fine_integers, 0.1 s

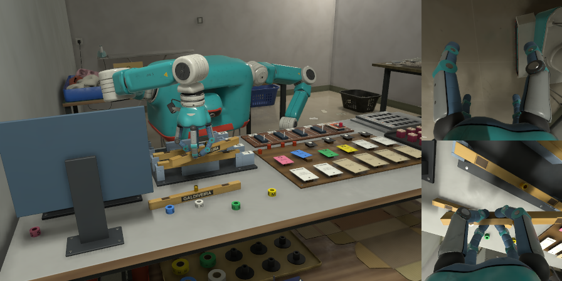R 595 -310 918, 0 0 -100, 50 86 0, 18, tips 0 -15 120, 16 0 121, 0 16 121, -16 0 121. L 147 398 544, 0 0 -100, 55 -83 0, 126, tips 0 73 123, 73 0 123, 0 -73 123, -73 0 123. Base. Camera 1358 -677 1241, -83 45 -33, 49 87 -4
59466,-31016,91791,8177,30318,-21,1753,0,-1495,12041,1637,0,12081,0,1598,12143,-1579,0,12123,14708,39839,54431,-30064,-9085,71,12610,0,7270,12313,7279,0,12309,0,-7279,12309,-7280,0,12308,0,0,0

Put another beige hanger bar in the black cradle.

56951,-29613,93246,1147,31386,-16,253,0,879,10265,-1949,0,8987,0,-2012,8943,2016,0,8928,14694,39852,54474,-30055,-9085,69,12610,0,7274,12311,7282,0,12307,0,-7282,12307,-7281,0,12307,-3,-2,2
